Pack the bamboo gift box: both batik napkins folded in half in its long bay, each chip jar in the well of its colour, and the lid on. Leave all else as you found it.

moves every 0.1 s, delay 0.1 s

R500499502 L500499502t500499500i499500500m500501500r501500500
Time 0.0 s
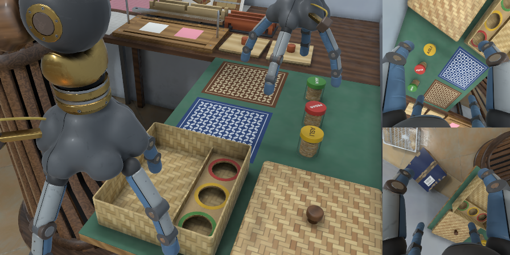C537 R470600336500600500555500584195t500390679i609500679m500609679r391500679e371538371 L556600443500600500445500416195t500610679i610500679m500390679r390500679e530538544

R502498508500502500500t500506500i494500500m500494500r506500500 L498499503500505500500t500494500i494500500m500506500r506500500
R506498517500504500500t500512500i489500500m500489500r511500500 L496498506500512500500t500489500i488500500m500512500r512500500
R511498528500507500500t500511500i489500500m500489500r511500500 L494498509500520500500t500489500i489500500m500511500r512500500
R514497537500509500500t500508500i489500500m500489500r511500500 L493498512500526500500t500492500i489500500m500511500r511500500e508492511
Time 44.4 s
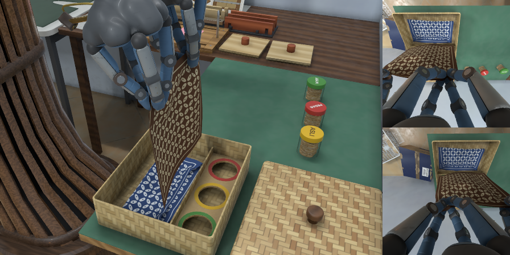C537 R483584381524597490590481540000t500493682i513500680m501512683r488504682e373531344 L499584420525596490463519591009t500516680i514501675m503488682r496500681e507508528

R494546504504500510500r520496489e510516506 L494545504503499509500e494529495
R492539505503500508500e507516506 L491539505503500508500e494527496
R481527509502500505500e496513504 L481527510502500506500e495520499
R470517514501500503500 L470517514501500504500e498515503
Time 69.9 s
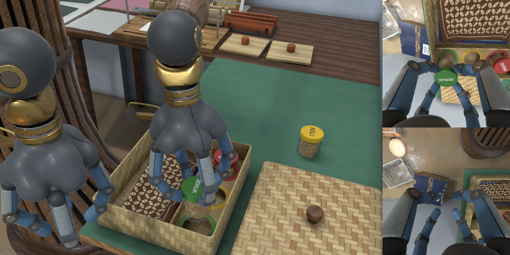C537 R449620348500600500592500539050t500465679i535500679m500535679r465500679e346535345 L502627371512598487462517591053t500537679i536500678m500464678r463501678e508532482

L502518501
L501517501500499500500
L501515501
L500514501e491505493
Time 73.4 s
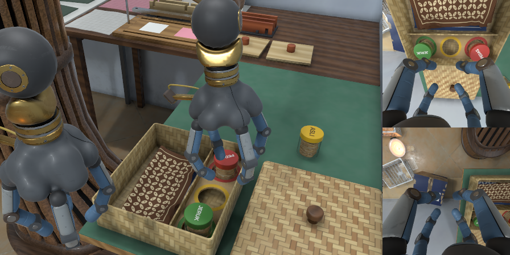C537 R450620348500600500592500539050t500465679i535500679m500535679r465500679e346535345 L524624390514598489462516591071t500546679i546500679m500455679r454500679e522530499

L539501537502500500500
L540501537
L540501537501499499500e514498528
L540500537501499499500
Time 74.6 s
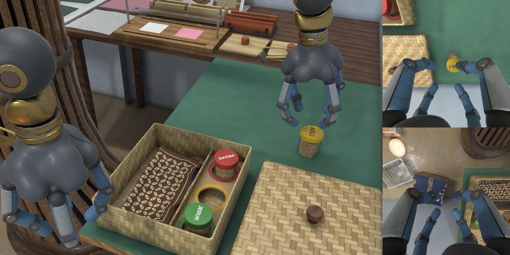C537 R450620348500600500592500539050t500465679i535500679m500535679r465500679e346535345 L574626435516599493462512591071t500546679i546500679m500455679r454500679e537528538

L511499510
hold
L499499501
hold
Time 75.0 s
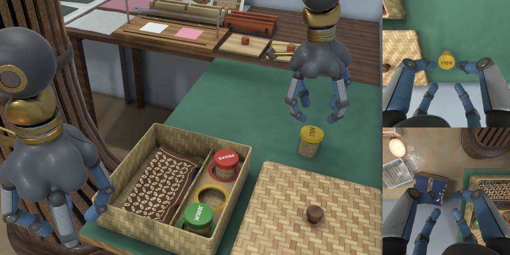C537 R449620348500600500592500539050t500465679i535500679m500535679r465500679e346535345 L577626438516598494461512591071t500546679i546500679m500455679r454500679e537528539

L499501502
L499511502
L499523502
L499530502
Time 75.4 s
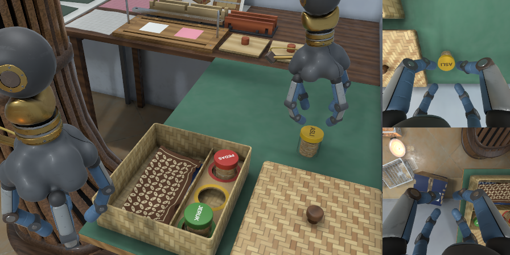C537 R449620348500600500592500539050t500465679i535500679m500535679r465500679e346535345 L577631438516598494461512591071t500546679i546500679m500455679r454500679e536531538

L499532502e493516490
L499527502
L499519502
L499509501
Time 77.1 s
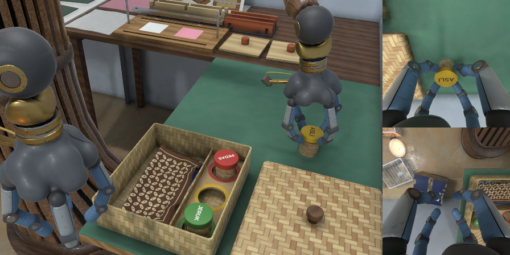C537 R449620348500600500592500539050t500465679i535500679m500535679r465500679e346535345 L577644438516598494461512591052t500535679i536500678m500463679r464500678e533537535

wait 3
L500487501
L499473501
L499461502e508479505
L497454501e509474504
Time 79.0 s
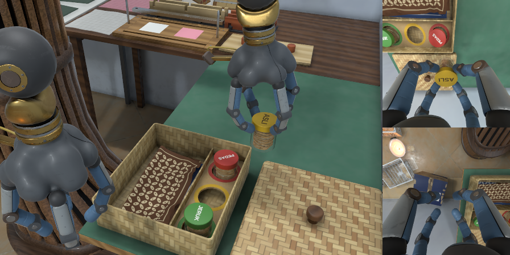C537 R449620348500600500592500539050t500465679i535500679m500535679r465500679e346535345 L537616411517598494461512591052t500535679i536500678m500464678r464500678e532524517

L458499472e483503466
L458501473e482503468
L463507478e482506472
L471514483
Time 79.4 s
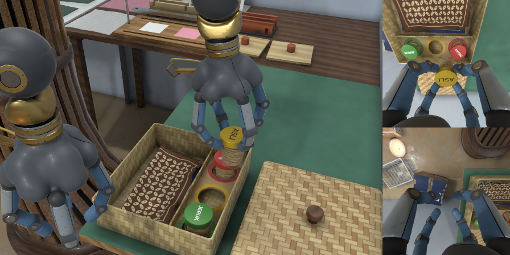C537 R449620348500600500592500539050t500465679i535500679m500535679r465500679e346535345 L517617396516598494461512591052t500535679i536500678m500464678r464500678e524525500

L484519491
L495520499
L500512502
hold
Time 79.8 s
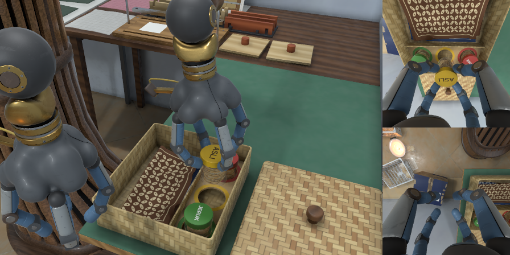C537 R449620348500600500592500539050t500465679i535500679m500535679r465500679e346535345 L511624393517598494461512591052t500535679i536500678m500464678r464500678e520530497

hold
hold
L499507500
L499515499499501500500
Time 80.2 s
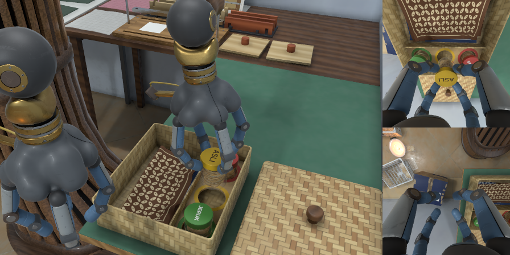C537 R449620348500600500592500539050t500465679i535500679m500535679r465500679e346535345 L511626393516598494461512591052t500535679i536500678m500464678r464500678e520531497

L499518498e493507493
L499517498
L499515500500500500500
L498514501
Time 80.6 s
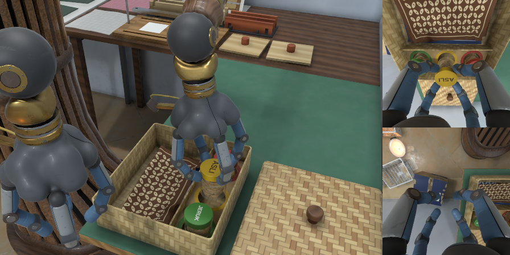C537 R449620348500600500592500539050t500465679i535500679m500535679r465500679e346535345 L511634391516598493462512592052t500535679i536500678m500464678r464500678e517535495

L499512501
L499513502
L499512502
L500511501
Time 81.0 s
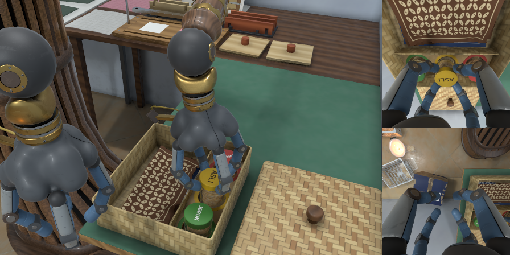C537 R449620348500600500592500539050t500465679i535500679m500535679r465500679e346535345 L511639391516599493462512592052t500535679i536500678m500464678r464500678e516537494

L500506501
hold
hold
Lt500492497i489501496m500511496r510500497
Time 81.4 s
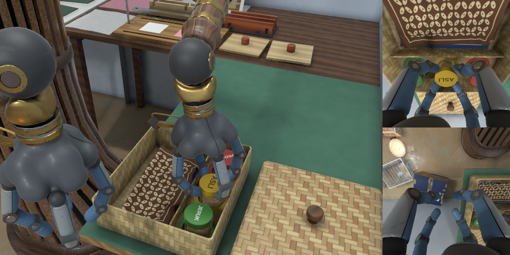C537 R449620348500600500592500539050t500465679i535500679m500535679r465500679e346535345 L511643391516598493462512592052t500535679i536500678m500464678r464500678e515539494

Lt500497499i496500499m500504499r503500499
Lt500501500i501500500m500499500r499500500
Lt500501500i501500500m500499500
Lt500502500i502500500m500499500r499500500
Lt500502500i502500500m500498500r498500500
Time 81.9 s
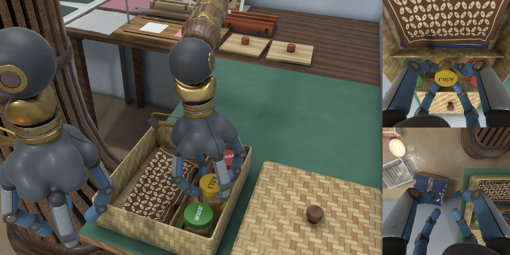C537 R449620348500600500592500539050t500465679i535500679m500535679r465500679e346535345 L511643391516598493462512592057t500538679i538500679m500461679r462500679e515539494

Lt500505500i504500500m500496500r495500500
Lm500496500
Lm500498500r498500500
hold
L499497501i501500500
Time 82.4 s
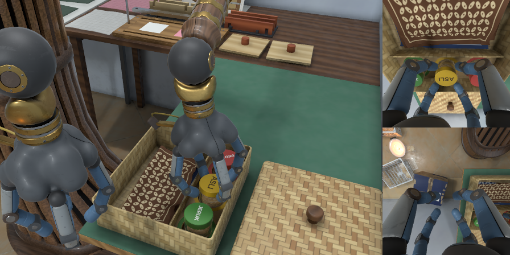C537 R449620348500600500592500539050t500465679i535500679m500535679r465500679e346535345 L511643391516598493462512592065t500543679i542500679m500458679r457500679e515539494

L499488501
L500476502e505487498
R500499502 L500463504e510479502
R503499502 L500456509e513478506
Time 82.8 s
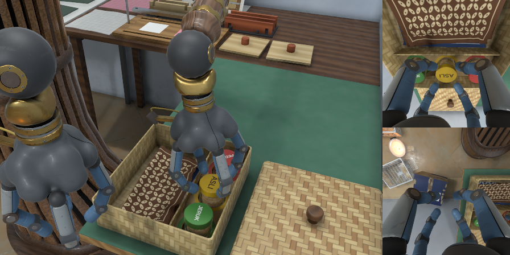C537 R449620348500600500592500539050t500465679i535500679m500535679r465500679e346535345 L511636392516598493462513592065t500543679i543500679m500458679r458500679e518534496

R511500504 L501465526501500501500e519484521
R519500506 L503480544501500502500e524492536
R524501508 L505491554501500503500e524497543
R526501508 L505496558502500503500e521500546
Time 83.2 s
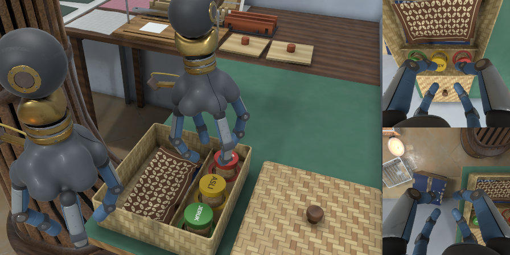C537 R454621349500600501592500539050t500465679i535500679m500535679r465500679e351536343 L511623402515599493462512592065t500543679i543500679m500458679r458500679e526529505

R526501507 L504498558502500503500e518501547
R527501507 L503499557502500503500e516500547
R531502509 L503499557502500503500e513500547
R537502510 L503499557502500503500e511498548
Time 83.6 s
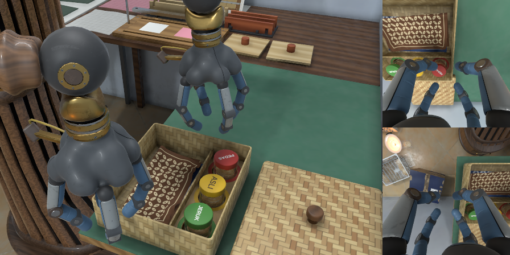C537 R468622352500600501592500539050t500465679i535500679m500535679r465500679e367540340 L513622429511599494462510592065t500543679i543500679m500458679r458500679e536529533

R545502512 L504498554502500503500
R551504514 L504498551502500503500
R553504514 L503499546e503498539
R553503514 L502499541502500502500e502495534
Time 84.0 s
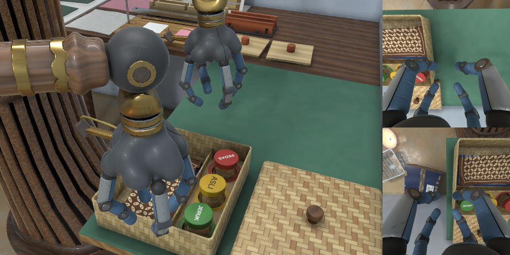C537 R485623356500600501592500539050t500465679i535500679m500535679r465500679e383543338 L515621449508600496462507592065t500543679i543500679m500458679r458500679e538528550

R553503513 L502499538502500502500e501495532
R552504513 L502499537501500502500e499496532
R552503514 L502498537501500502500e498496533
R553502514 L502498537e497495533
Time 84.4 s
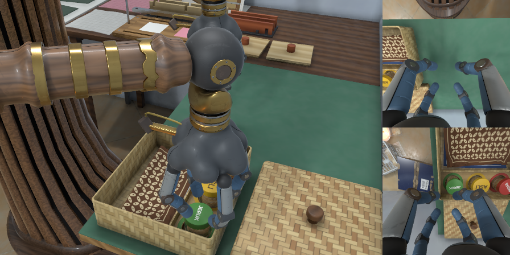C537 R512626363499600501592500539050t500465679i535500679m500535679r465500679e413544341 L516621467505600497462505592065t500543679i543500679m500458679r458500679e538525570

R553503514 L502499537501500502500e496495532
R553503513 L502499537501500502500e495494532
R553504513 L502499537501500502500
R553503513e555494525 L502498536501500502500
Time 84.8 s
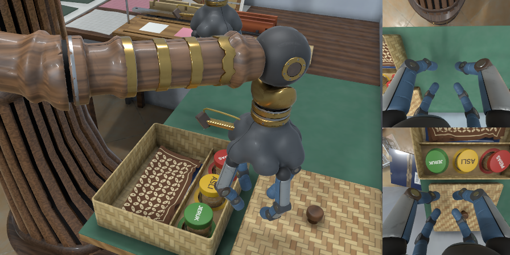C537 R532627368499600501592500539050t500465679i535500679m500535679r465500679e431544347 L517621481503600498462503592065t500543679i543500679m500458679r458500679e537523581

R551502513e555493528 L502498536
R549502512499499499500e550494531 L501498534501500501500
R539502509e541495528 L501499528501500501500
R528501506e530495522 L501499520501500501500
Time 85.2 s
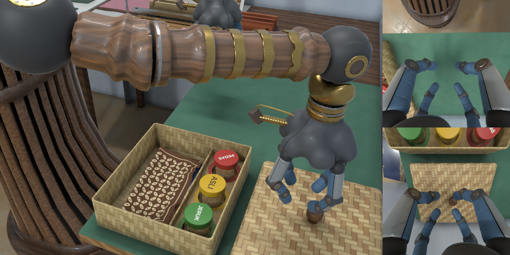C537 R558630374498600501592501540050t500465679i535500679m500535679r465500679e457541361 L518620498501600499462502592065t500543679i543500679m500458679r458500679e532519599

R514499503 L500499510
L498499503
R499499498 L498499500
hold
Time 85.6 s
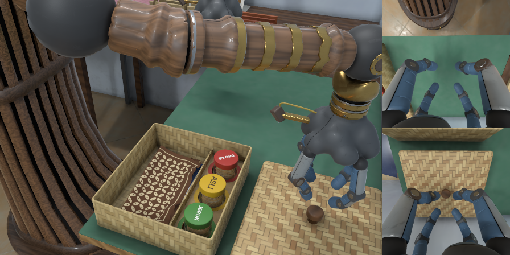C537 R563630376499600500592501540050t500465679i535500679m500535679r465500679e461540364 L518620502500600499462501592065t500543679i543500679m500458679r458500679e531518601

hold
hold
hold
hold
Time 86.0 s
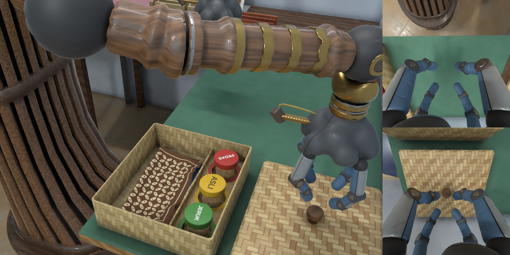C537 R563630375500600500592500540050t500465679i535500679m500535679r465500679e461540364 L518620502500600500462501592065t500543679i543500679m500458679r458500679e531518601

L499500499
R499499499
hold
hold
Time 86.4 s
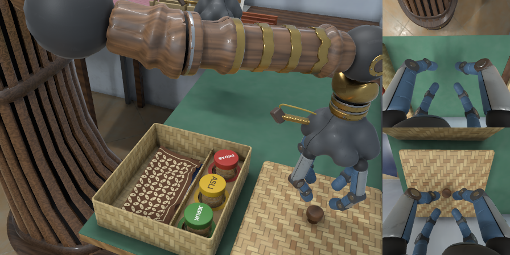C537 R563630375500600500592500540050t500465679i535500679m500535679r465500679e461540364 L518620502500600500462501592065t500543679i543500679m500458679r458500679e531518601

L499499501
R498505501
R498517501
R499528501500501500500
R499535501
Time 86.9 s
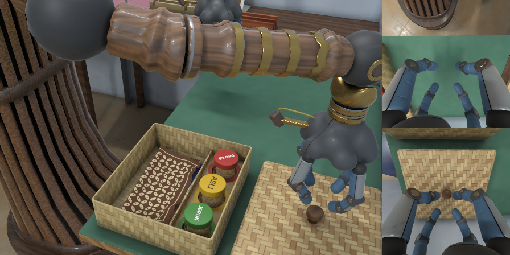C537 R563633375500600500592500539050t500465679i535500679m500535679r465500679e461542365 L518620502500600499462501592065t500543679i543500679m500458679r458500679e531518601

R499533500499500499500
R498526500e506509512
R499515500
hold
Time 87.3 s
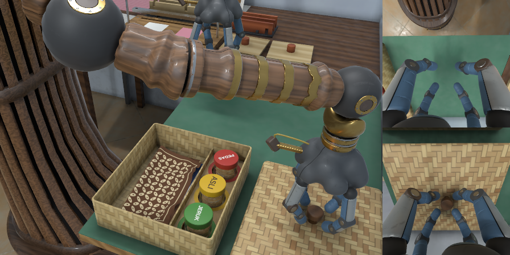C537 R563648375500600500592500539050t500465679i535500679m500535679r465500679e463548370 L518620502500600500462501592065t500543679i543500679m500458679r458500679e531518601

R498500501
Rt500503500i497500500m500497500r502500500
Rt500508500i491500500m500492500r508500500
Rt500512500i487500500m500488500r512500500
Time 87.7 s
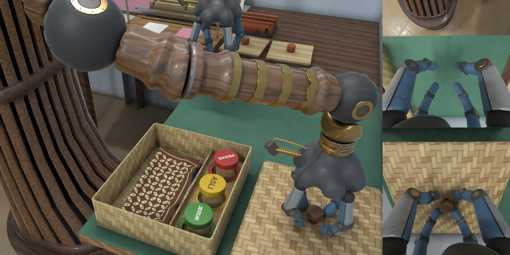C537 R563649375500600500592500539047t500467679i534500679m500533679r466500679e462548370 L518620502500600499462501592065t500543679i543500679m500458679r458500679e531518601

Rt500512500i487500500m500488500r512500500
Rt500512500i487500500m500487500r513500500
Rt500501498i496500497m500496497r503500498
Rt500505495i490500493m501490493r510500493
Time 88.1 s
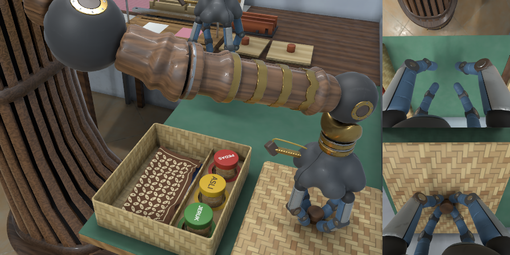C537 R563649375500600500592500539025t500478681i522500681m500523681r477500681e462548370 L518620502500600499462501592065t500543679i543500679m500458679r458500679e531518601

Rt500511492i483500488m501483488r517500488
Rt500513492i481500488m500481488r518501488
hold
R499498500i483500490m500483490r516501490
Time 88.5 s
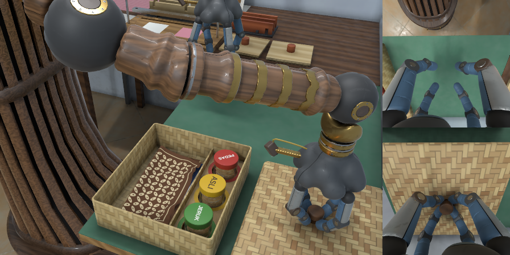C537 R563649375500600500592500539022t500479677i520500677m500521677r479500677e462548370 L518620502500600500462501592065t500543679i543500679m500458679r458500679e531518601

Rt500511494
Rm501483491
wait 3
R499486501
R499471501
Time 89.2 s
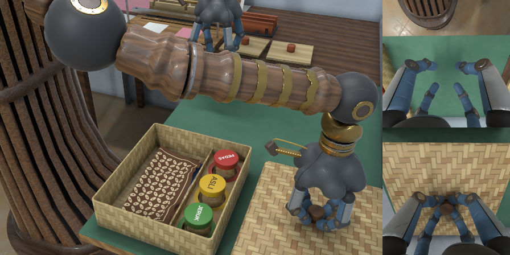C537 R563649375500600500592500539022t500479677i520500677m499521677r479500677e463548370 L518620502500600500462501592065t500543679i543500679m500458679r458500679e531518601

R499457500
R497450501e499479486
R491449503e494478483
R481455507e487484481
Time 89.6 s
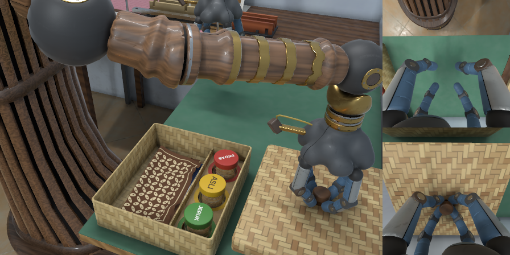C537 R563630375501600499592500539022t500479677i520500677m499521677r479500677e459540362 L518620502500600499462501592065t500543679i543500679m500458679r458500679e531518601

R466471511e476495479
R454487515e467505479
R448497518e464511482
R447500519e463511484
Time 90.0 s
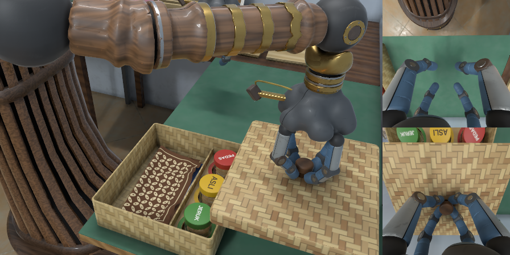C537 R547620380501600499592499539022t500479677i520500677m499521677r479500677e444540351 L518620502500600499462501592065t500543679i543500679m500458679r458500679e531518601

R448500519e465511487
R448500519i484499491r516500491e466511489
R448500520e466511491
R448500519e466509492
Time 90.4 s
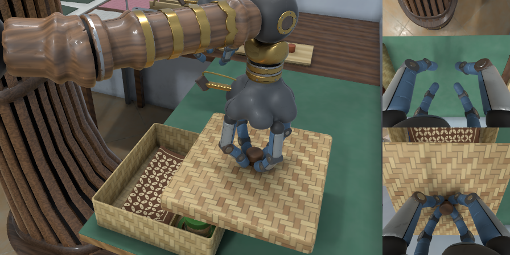C537 R525620388501600499592499539022t500479677i520500677m499521677r479500677e427545345 L518620502500600499462501592065t500543679i543500679m500458679r458500679e531519601

R447500519e467507493
R448501519e467508495
R450502518e468509497
R455504517e472507498
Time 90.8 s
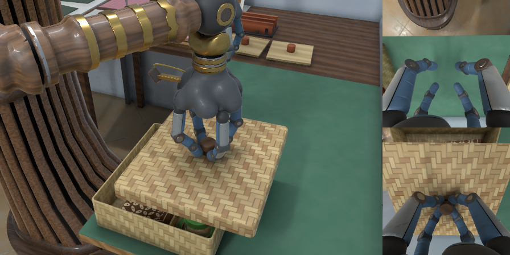C537 R503620396501600499592499539022t500479677i520500677m499521677r479500677e410548342 L518620502500600499462501592065t500543679i543500679m500458679r458500679e531518601

R471511511
R487517506
R496513502
R499505501
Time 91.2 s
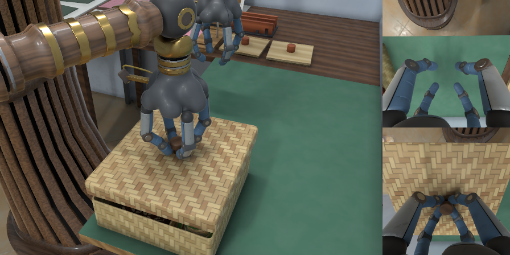C537 R492626400501600500592500539022t500479677i520500677m499521677r479500677e404551343 L518620502500600500462501592065t500543679i543500679m500458679r458500679e531518601

hold
hold
R498504500501500501500
R498510500501500502500
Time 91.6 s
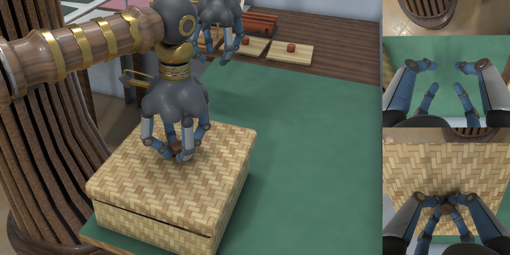C537 R492626399500600500592500539022t500479677i520500677m499521677r479500677e404552343 L518620502500600500462500592065t500543679i543500679m500458679r458500679e531518601

R499512500
R499510500
R499510501
R499510501i484498491
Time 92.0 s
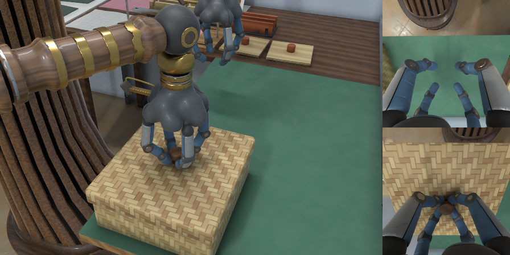C537 R492632399498600501592501539022t500479677i520500677m499521677r479500677e404554344 L518620502500600500462500592065t500543679i543500679m500458679r458500679e531518601

R499510501
R499509501
R499505501
hold
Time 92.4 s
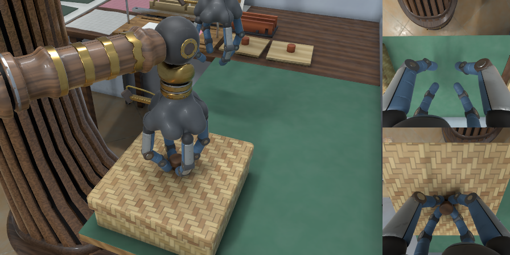C537 R492636399498600501592501539022t500479677i520500677m499521677r479500677e404555345 L518620502500600500462500592065t500543679i543500679m500458679r458500679e531518601

hold
Rt500507496i490499495m501490495r510500495
R499499500t500501499i498500499m500498499r502500499
R499497500t500499500i501500500m500501500r499500500
R499496500t500499500i502500500m500502500r498500500
R500491501t500498500i502500500m500502500r498500500
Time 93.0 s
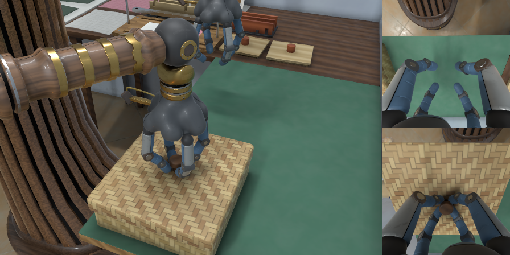C537 R492636399498600501592501539025t500478677i521500677m499522677r478500677e404555345 L518620502500600500462500592065t500543679i543500679m500458679r458500679e531518601

R500484501t500497500i503500500m500502500r498500500
R499476501t500491500i510500500m500508500r492500500
R498470500t500486501i518500501m500517501r483500501e504486493
R493462497t500482501i524500500m500520501r477500500e500481490
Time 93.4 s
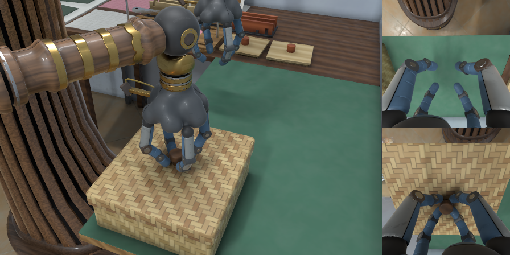C537 R492628399499600501592501539037t500471677i528500677m499528677r472500677e404551343 L518620502500600500462500592065t500543679i543500679m500458679r458500679e531518601

R486458493t500485501i517500501m500516501r483500501
R474465486i508500501r492500501
R462475479
R456481476
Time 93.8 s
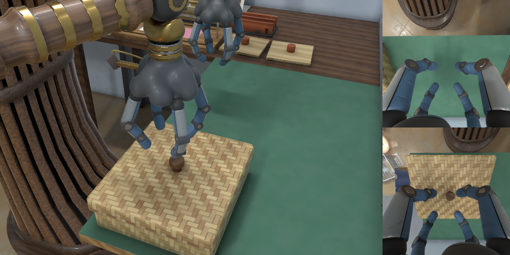C537 R486614396499600500592501539072t500454678i547500678m499546678r453500678e399545339 L518620502500600500462500592065t500543679i543500679m500458679r458500679e531518601

R455483476
R457484476
R460485478
R468488482
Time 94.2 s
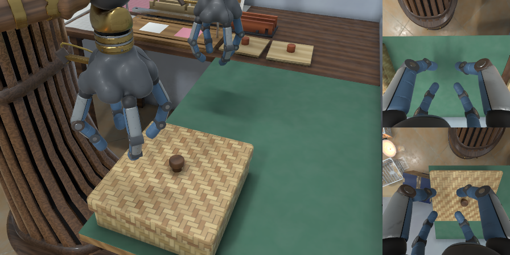C537 R467606385499600501592500539074t500453679i547500679m499547678r453500679e375538338 L518620502500600500462501592065t500543679i543500679m500458679r458500679e531519601

R476491488e474486502
R487495494
hold
hold
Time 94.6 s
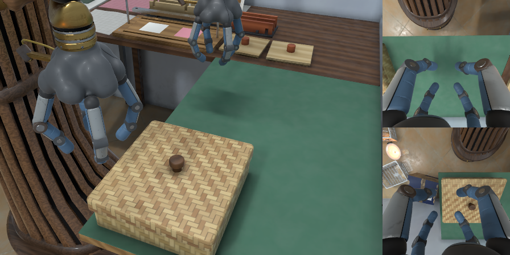C537 R456602379499600501592501539074t500453679i547500679m499547678r453500679e361533339 L518620502500600500462501592065t500543679i543500679m500458679r458500679e531518601

hold
hold
hold
hold
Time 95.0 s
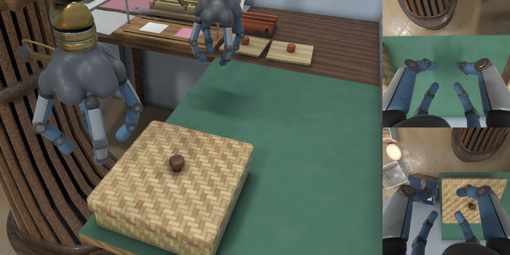C537 R457602378498600501592501539074t500453679i547500679m499547678r453500679e361533339 L518620502500600500462500592065t500543679i543500679m500458679r458500679e531518601

hold
hold
hold
hold
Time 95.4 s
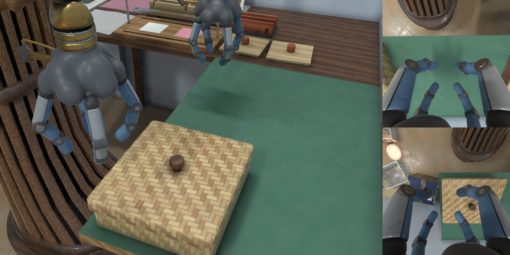C537 R457602378498600501592501539074t500453679i547500679m499547678r453500679e361533339 L518620502500600500462500592065t500543679i543500679m500458679r458500679e531518601

hold
hold
hold
hold
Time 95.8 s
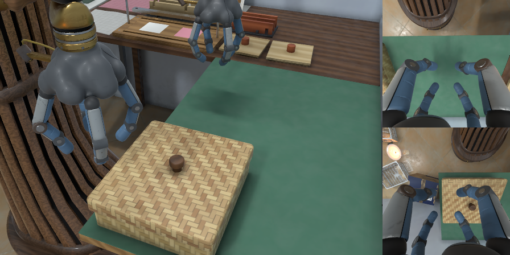C537 R457602378498600501592501539074t500453679i547500679m499547678r453500679e361533339 L518620502500600500462500592065t500543679i543500679m500458679r458500679e531518601

done
